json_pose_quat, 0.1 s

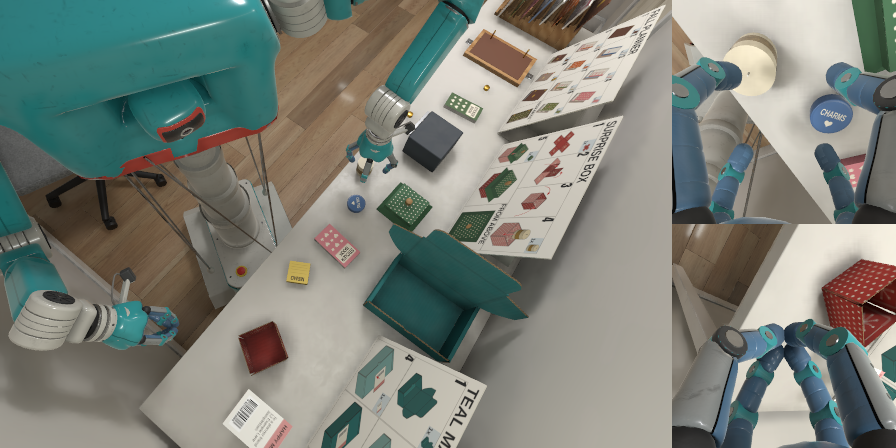R 418 -158 111, 21 47 -86, 89 27 37, 4, tips 0 -9 123, 9 0 124, 0 9 124, -9 0 124. L 221 392 94, 0 0 -100, 68 73 0, 74, tips 0 44 123, 44 0 123, 0 -43 123, -43 0 123. Base. Camera 575 76 856, -29 21 -93, 41 91 8
{"right": {"position": [0.418, -0.158, 0.111], "rotation": [0.049, -0.542, -0.797, -0.262], "gripper": 0.004, "thumb": [0.000, -0.009, 0.123], "index": [0.009, 0.000, 0.124], "middle": [0.000, 0.009, 0.124], "ring": [-0.009, 0.000, 0.124]}, "left": {"position": [0.221, 0.392, 0.094], "rotation": [0.001, 0.365, 0.931, -0.002], "gripper": 0.074, "thumb": [0.000, 0.044, 0.123], "index": [0.044, 0.000, 0.123], "middle": [0.000, -0.043, 0.123], "ring": [-0.043, 0.000, 0.123]}, "base": [0.000, 0.000, 0.000]}

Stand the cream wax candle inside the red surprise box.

{"right": {"position": [0.419, -0.158, 0.111], "gripper": 0.003, "thumb": [0.000, -0.008, 0.123], "index": [0.008, 0.000, 0.123], "middle": [0.000, 0.008, 0.123], "ring": [-0.008, 0.000, 0.123]}, "left": {"position": [0.206, 0.411, 0.084], "rotation": [0.000, 0.384, 0.924, -0.002], "index": [0.043, 0.000, 0.122], "ring": [-0.044, 0.000, 0.123]}}
